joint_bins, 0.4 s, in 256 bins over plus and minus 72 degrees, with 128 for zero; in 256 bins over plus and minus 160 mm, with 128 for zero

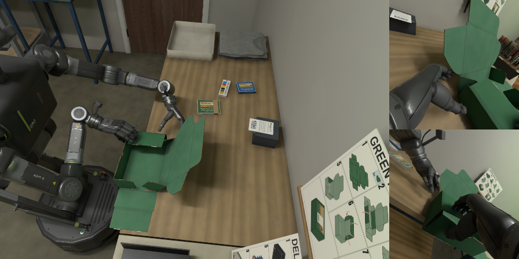R joints 34 -1 -79 113 -46 -108 59, 393 61 881, 56 -18 -81, 82 -1 58, 58, tips 15 11 124, 21 83 125, 4 83 125, -13 83 122, -27 86 110. L joints 45 34 -36 72 100 -58 9, 565 129 857, -28 -81 -51, -96 28 8, 88, tips 15 5 125, 21 -98 126, 4 -99 126, -13 -99 121, -27 -97 106. Torso joints 264. Base. Camera 700 -602 1822, -2 62 -78, 100 9 4

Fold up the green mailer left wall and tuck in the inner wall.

128 128 128 128 128 128 128 149 128 128 128 128 128 128 128 127 129 128 128 128 128 128 128 126 125 129 126 130 129 127 234 128 128 128 128 128 128 128 128 128 128 128 128 128 128 128 128 128 128 128
